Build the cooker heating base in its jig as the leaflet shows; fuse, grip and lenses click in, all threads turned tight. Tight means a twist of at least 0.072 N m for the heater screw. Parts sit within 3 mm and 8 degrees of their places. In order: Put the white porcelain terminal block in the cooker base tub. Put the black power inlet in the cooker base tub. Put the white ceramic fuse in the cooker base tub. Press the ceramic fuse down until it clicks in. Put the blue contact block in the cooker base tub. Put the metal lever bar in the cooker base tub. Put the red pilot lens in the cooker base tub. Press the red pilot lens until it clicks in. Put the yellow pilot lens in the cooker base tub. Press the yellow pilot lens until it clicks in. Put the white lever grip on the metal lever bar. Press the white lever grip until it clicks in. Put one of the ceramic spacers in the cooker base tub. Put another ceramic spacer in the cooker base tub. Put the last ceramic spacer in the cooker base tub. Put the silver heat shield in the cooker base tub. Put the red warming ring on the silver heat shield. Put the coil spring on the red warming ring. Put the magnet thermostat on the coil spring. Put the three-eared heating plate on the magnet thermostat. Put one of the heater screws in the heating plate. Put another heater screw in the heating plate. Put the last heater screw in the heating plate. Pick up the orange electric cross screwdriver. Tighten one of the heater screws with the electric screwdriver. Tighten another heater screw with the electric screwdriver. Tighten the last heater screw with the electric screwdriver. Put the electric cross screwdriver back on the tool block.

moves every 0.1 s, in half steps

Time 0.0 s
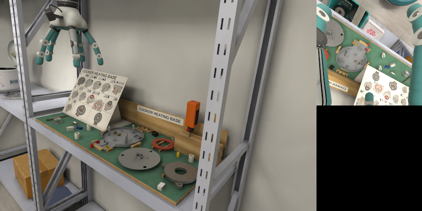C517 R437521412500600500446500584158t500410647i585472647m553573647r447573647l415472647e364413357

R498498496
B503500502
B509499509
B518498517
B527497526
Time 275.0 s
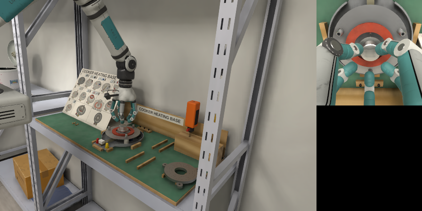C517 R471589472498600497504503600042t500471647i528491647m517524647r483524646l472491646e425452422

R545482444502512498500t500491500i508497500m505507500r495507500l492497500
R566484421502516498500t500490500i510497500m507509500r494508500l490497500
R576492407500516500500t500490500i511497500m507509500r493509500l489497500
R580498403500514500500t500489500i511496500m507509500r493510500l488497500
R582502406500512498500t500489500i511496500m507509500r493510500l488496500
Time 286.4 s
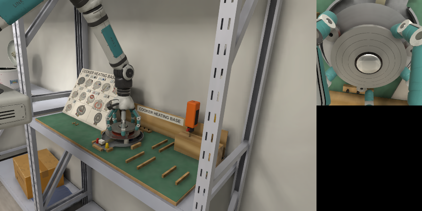C517 R470598473501600500483500599132t500419647i558481647m535548647r452565647l439480647e427456425

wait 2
Ri514496499m508511499l490497500
Ri517494498m511515498l488496499
Ri517494498m511515498l485495498
R498502496i507498499m504506499l494498499
Ri498501501m499498501l502501500
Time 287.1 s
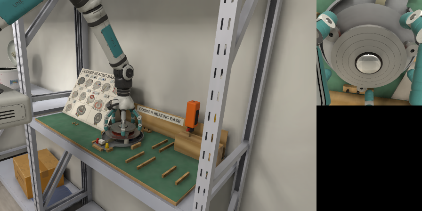C517 R469599473501600500483500599143t500419647i574475646m546562646r452565647l427475646e427456425

R500500498i495502501m497496501l505502500
Ri495502501m497496501
Rl502501500
hold
hold
R500494498
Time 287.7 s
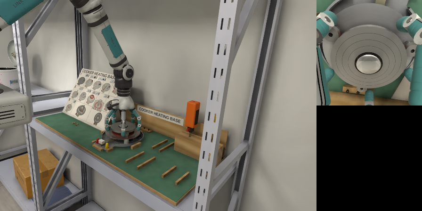C517 R469599473501600500483500599140t500419647i569477647m543558647r452565647l431477647e427456425

R500488498
R500478496
R498470496
R500462498
R500462498
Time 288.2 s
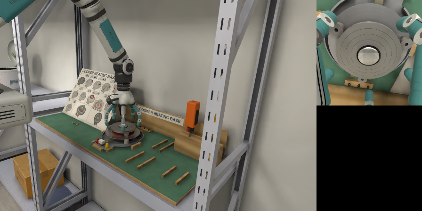C517 R469592473501600500483500599140t500419647i569477647m543558647r452565647l432477647e425453423

R500474498
hold
hold
hold
Ri502500500m500501500l498500500
Rt500497500i513496498m503504501r498502500l486496499
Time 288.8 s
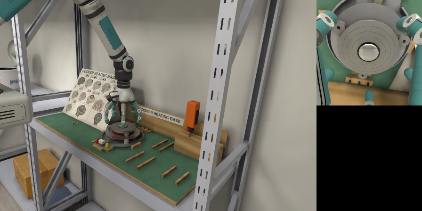C517 R469590473501600500483500599140t500419647i569477647m542558647r452565647l431477647e424451422

Rt500494500i525492494m507510501r497505500l470491493
Rt500492500i536488486m509512500r496506500l468490489
Rt500494500i531490485m507510499r497505500l473491486
Ri520494488l483494489
Ri508497493l490496492
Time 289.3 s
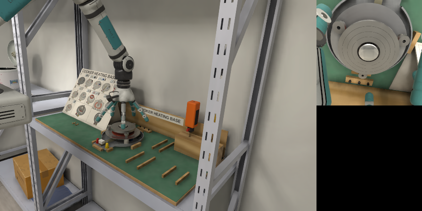C517 R469590473501600500483500599158t500410647i610464631m553572647r447573646l392465633e424451422

hold
Ri501499498
Rt500504500i503499497m498497500r502497500l499500499
Rt500507500m496494500r504494500
Rt500509500m494492500r506492500
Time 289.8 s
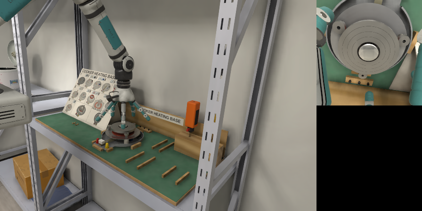C517 R469590473501600500483500599153t500416647i610464632m550568647r450568647l388463629e424451422

Rt500510500m494492500r506492500
Rt500509500m494492500r506492500
Rt500507500m494492500r506492500
Rt500505500m493491500r506491500
Rt500505500m493491500r507491500
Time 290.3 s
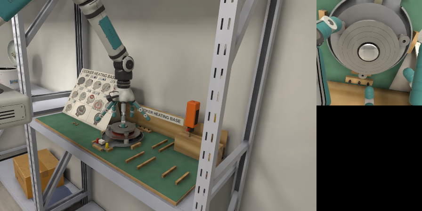C517 R469590473501600500483500599123t500428647i610464631m540555647r460555647l388463629e424451422

Rt500506500m493491500r507491500
Rt500507500m494491500r507491500
Rt500508500m493491500r506491500
Rt500508500m493490500r506491500
Rt500508500m493490500r507490500
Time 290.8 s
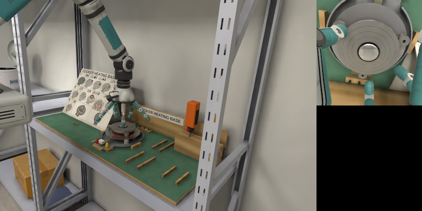C517 R469590473501600500483500599093t500440647i610464631m530541647r470542647l388463629e424451422

Rt500508499m493490496r507490496
Rt500509499m493491492r507490492
Rt500509500m493491489r507491490
Rt500510500m494492490r506492490
Rt500511495m494492493r506492493
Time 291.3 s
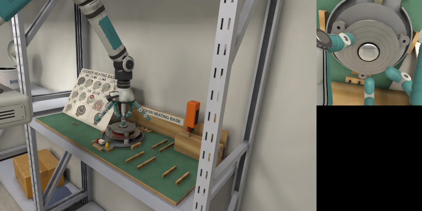C517 R469590473501600500483500599059t500454646i611464631m519527635r481527635l388463629e424451422

Rt500511491m494491497r506492496
Rt500511489m494492499r506492499
Rt500510491m494491500r506492500
Rt500510495m497495500r503496500
Rt500509497m497495499r503495499
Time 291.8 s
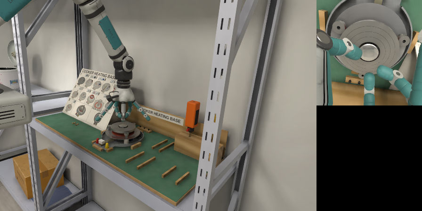C517 R469590473501600500483500599030t500472633i611464631m512516633r488517633l388463629e424451422

Rt500507499r503496499
Rt500505500m498498500
Rt500506500
Rt500505500
Rt500505500
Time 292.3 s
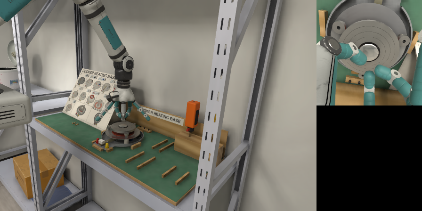C517 R469590473501600500483500599018t500481633i611464631m510513633r491513632l388463629e424451422

Rt500501499i502500498m499498499r501499500
Rt500504497i500501500m497496497r502496498l504501504
Rt500501500i503499497m501500500r500500501l499500500
Rt500501501i503499498m501501501r499501501
Ri503499498
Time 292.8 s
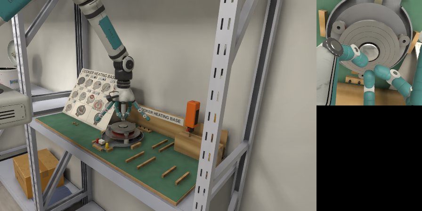C517 R469590473501600500483500599015t500484632i611464631m509512632r491512633l388464630e424451422

Ri502499498
hold
Ri502499498l497499497
Ri490503508l509503507
Ri488504510l511503509
Ri481506514l519506514
Ri480507512l520506512
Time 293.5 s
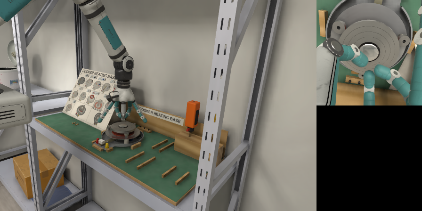C517 R469590473501600500483500599016t500484632i598468641m509513633r491513633l404469643e424451422

Ri479507511l521507511
Ri479507509l522507509
Ri481506506l522507507
Ri486505504l523507505
Ri490503502l523508503
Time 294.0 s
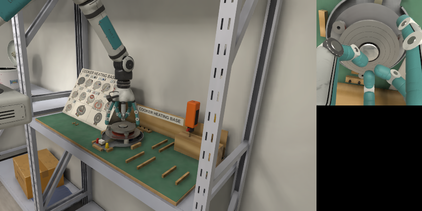C517 R469590473501600500483500599016t500484632i570477653m509513633r491513633l438479655e424451422

Ri492503501l523508502
Ri493502500l523508500
Ri494502500l523507498
R506488500502490500500i494502499l523507496
R516472503508476496500i494502499l522507494
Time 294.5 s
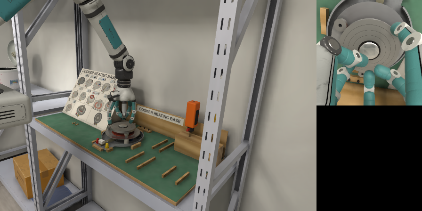C517 R470588474501600501478499598016t500484633i559481653m509513633r491513633l472491654e424451421

R532450507512462495500i494502499l521507492
R546428510514452491500i493502498l521507491
R558412513517446489500i494502498l520506489
R559408515517444487500i494502498l519506488
R557414515515448485500i493502497l518506486
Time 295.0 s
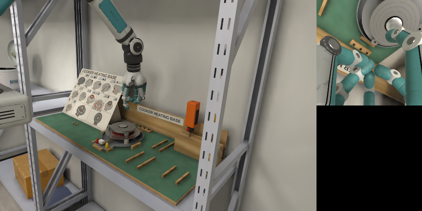C517 R484567478507598517436491576016t500484633i549484650m509513633r491513633l503501639e421444412

R549422514513452483500i493502497l516505485
R540438510511458484500i493502497l512504487
R528454507511466486500l509504489
R516474503506476490500l505504491
R506488498l503503492
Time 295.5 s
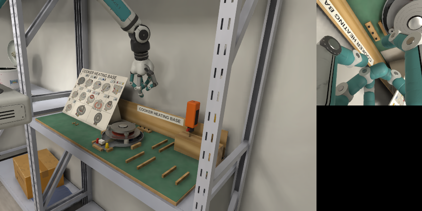C517 R492555481511595528415495552017t500484633i541487647m510514633r491513633l518505622e420441407

Rm500499499l502502493
Rl502501493
Rl502500493
Rl502500493
Rl501500493
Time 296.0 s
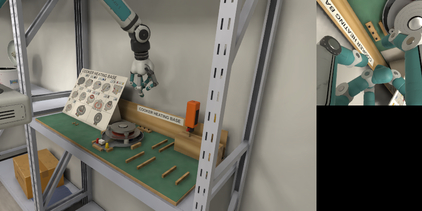C517 R492555481512595528415495552016t500484633i541487647m509513633r491513633l521507611e420441407

R498498498l501500493
Rl500500493
Rl500500493
Rl500500493
Rl499500493
